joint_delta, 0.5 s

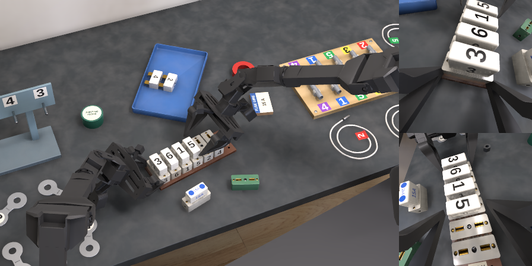R joints 33 40 78 48 49 92, 480 -66 56, -1 65 -76, 100 3 1, 66. L joints 34 42 84 -121 -40 -96, 473 57 19, 4 -69 -72, -100 -5 0, 65. Camera -353 466 1309, 53 -34 -78, -51 -86 3

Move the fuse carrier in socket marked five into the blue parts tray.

R507514492506493493474 L500500500500500500494
